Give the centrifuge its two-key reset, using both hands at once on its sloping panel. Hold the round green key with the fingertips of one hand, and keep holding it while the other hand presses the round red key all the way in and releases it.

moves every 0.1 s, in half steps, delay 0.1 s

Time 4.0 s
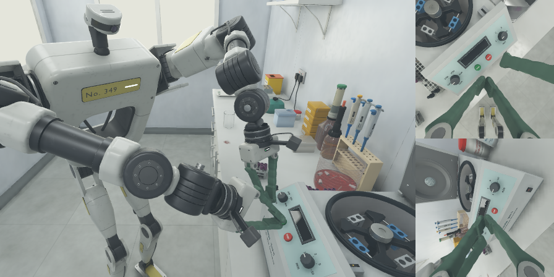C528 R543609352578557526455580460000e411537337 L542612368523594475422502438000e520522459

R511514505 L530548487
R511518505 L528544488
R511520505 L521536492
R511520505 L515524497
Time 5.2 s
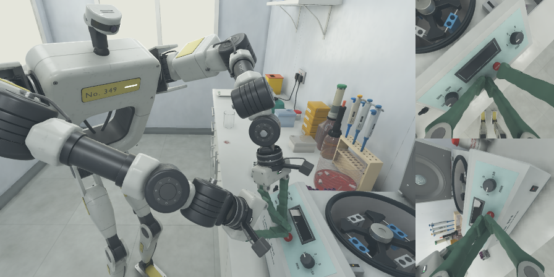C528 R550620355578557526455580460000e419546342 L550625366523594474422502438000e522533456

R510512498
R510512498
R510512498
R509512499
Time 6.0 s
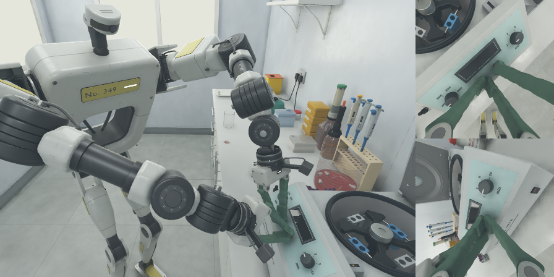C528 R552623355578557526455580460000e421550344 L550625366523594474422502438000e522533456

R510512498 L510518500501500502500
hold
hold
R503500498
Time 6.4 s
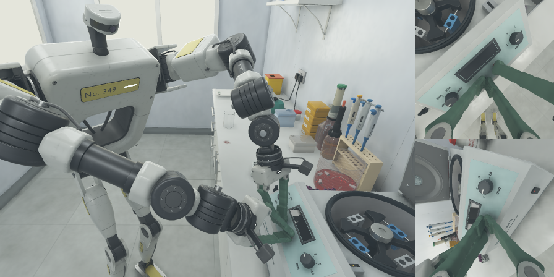C528 R552623355578557526455580460000e421550344 L550625366523594473421502438000e523533456

R496490498
R489480495
R483474490
R476470483
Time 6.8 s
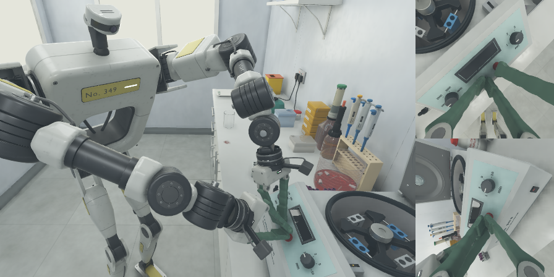C528 R549619354578557526455580460000e418545341 L550625366523594473421502438000e523533456

R472468478 L510516500
R470466472 L503506500
R468464469 L492490503
R464462466 L481470508
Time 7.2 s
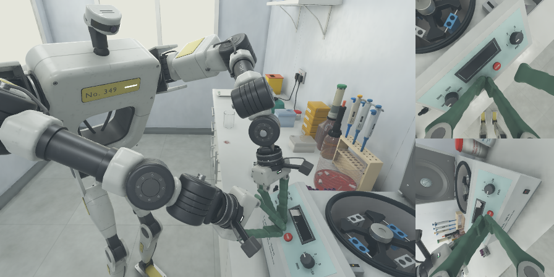C528 R542611347578557526455580460000e410538337 L549623366523594474422502438000e523532457

R463460468500498500540 L474452516500500500540
R461460469500498500540 L467436530500500500540
R462464470500500500540 L464424542500500500540
R467468470500500500540e467470491 L467422550501500502540e506438550
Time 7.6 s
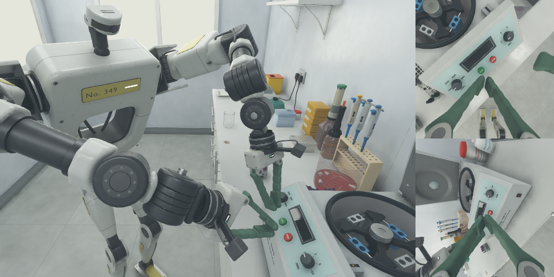C528 R534603341578557526455580460008e401532333 L543611372524593473422502438013e524523464

R469470470500500500540 L469422553501500502540e502438552
R473472472500500500540 L471426552501500502540e500446549
R475478478501500502540 L473436548501500502540
R480484482501500502540 L478450538501500502540
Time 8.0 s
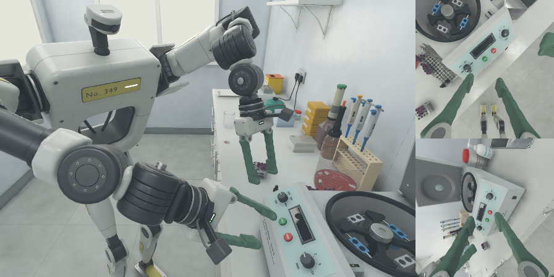C528 R527596335578557526455580460071e395527331 L536594383523593473421502438077e525512475

R488486486500500500540 L484462526503500500540
R495496493500500500540 L492482513503500500540
R498500497500500500531
L500502500
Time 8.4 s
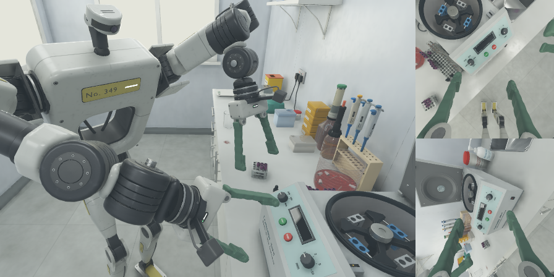C528 R526595334578557526455580460124e393526330 L534590386523594474421502438124e525509478

R500500500
R501500502
hold
hold
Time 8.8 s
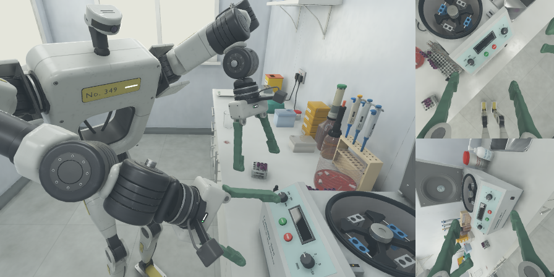C528 R526595334578557526455580460124e393526330 L534590386523594474421502438124e524509478

hold
hold
hold
hold
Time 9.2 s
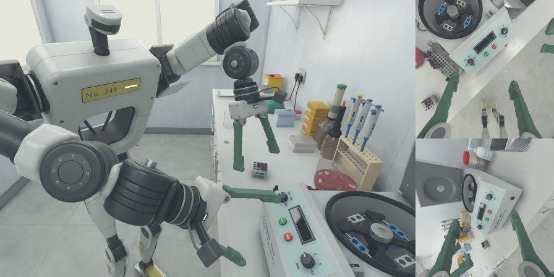C528 R526595334578557526455580460124e393526330 L534590386523594474421502438124e524509478

hold
hold
hold
hold
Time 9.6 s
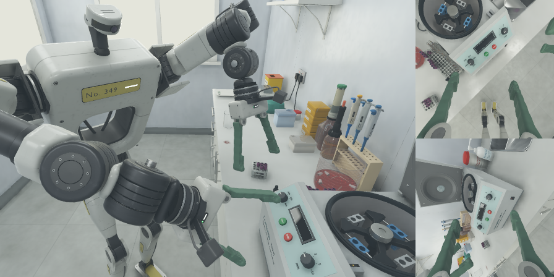C528 R526595334578557526455580460124e393526330 L534590386523594474421502438124e524509478

done
